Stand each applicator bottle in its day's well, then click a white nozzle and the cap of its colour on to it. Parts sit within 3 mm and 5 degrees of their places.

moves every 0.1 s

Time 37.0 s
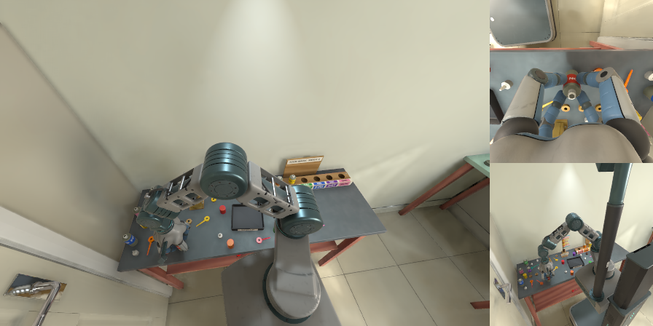C547 R433683308500600500421500561031t500477658i525500658m500526657r475500658e489572309

Rt500506499i495500500m500496500r505500500
Rt500503499i497500499m500497499r503500499
Rt500506497i492500496m500492497r509500496
Rt500509495i487500493m500487494r514500493
Rt500510495i486500493m500486493r514500493
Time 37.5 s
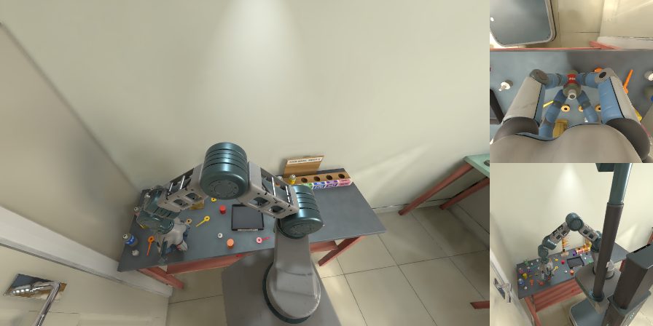C547 R433683308500600500421500561027t500479657i523500657m500525657r477500657e489572309

hold
R500499500t500509496m500487494
R500496500
R501491500
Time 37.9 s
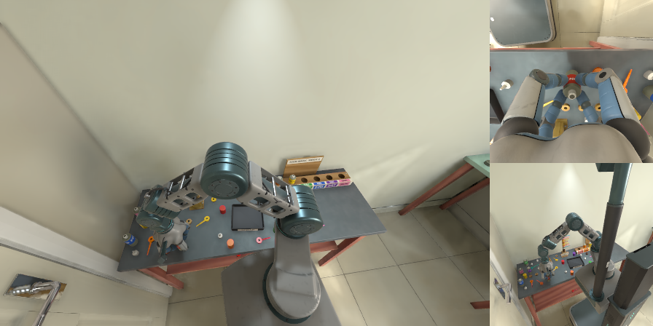C547 R433682308500600500421500561027t500479657i523500657m500525657r477500657e489572309

R502484500
R505477502
R514475505
R525476508
